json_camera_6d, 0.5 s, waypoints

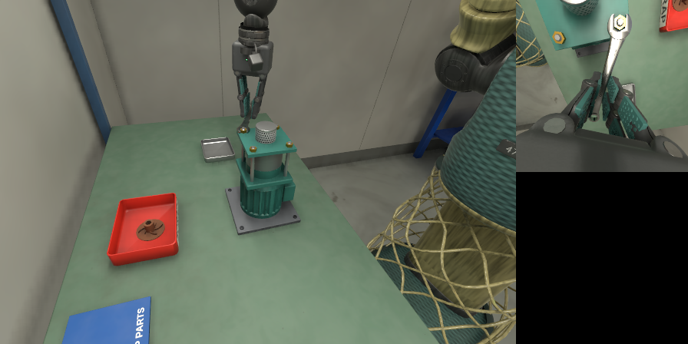R -18 -159 615, -6 78 62, -98 -17 12, 14. Camera 1234, 5 -79 -61
{"arm": {"position": [-0.018, -0.159, 0.615], "rotation": [-0.203, 0.603, -0.772, -0.977, -0.172, 0.122], "gripper": 0.014}}

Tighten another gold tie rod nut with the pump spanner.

{"arm": {"position": [-0.004, -0.156, 0.613], "rotation": [-0.336, 0.577, -0.744, -0.941, -0.239, 0.239], "gripper": 0.000}}
